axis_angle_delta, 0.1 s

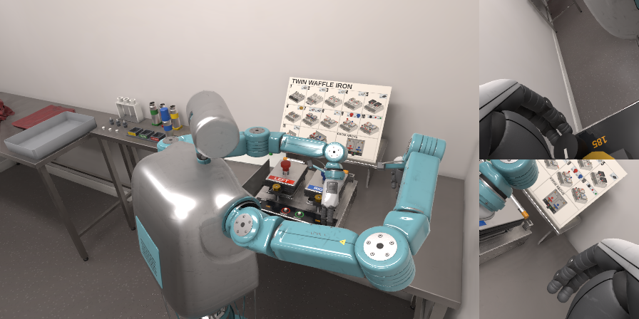R 493 -343 291, 0 0 -100, 77 64 0, 34, tips 15 22 125, 23 71 126, 6 71 125. L 411 -168 108, 0 0 -100, 75 66 0, 25, tips 15 -26 124, 24 -66 126, 6 -66 125. Base. Camera -252 -741 909, 43 72 -54, 82 -56 -9

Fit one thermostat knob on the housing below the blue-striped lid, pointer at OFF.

right position: 0.0 0.0 0.0; gripper: 3.4; thumb: 0.0 0.0 0.0; middle: 0.0 0.0 0.0
left position: 0.0 0.0 -0.6; rotation: 0.32 -0.77 0.56 0.1; gripper: 1.0; thumb: 0.3 -3.0 -1.1; index: -0.2 1.6 -0.5; middle: -0.1 1.4 -0.6
base: 0.0 0.0 0.0
